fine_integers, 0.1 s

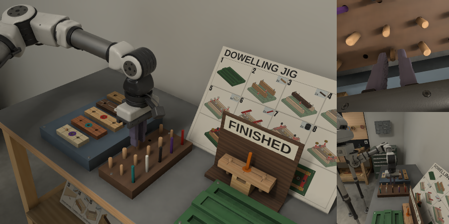R 604 -251 34, 0 1 -100, -99 11 0, 17. Base. Camera 44 -669 571, 73 43 -54, 53 -84 5
60352,-25090,3373,-20917,23392,152,1695,0,0,0

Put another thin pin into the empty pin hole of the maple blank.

60366,-25090,3402,-20912,23395,139,0,0,10,3
